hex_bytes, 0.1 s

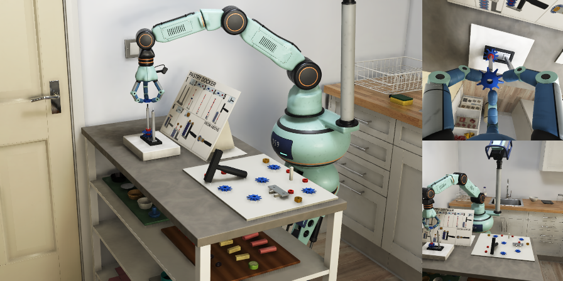R -248 659 2319, 0 100 0, 19 0 -98, 40, tips 0 -29 132, 24 14 132, -24 14 132. Base. Camera 1717, 0 33 94, 100 -1 0

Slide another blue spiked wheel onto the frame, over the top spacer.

8067FD85F800800800D2D800800800800800800800800800800800800
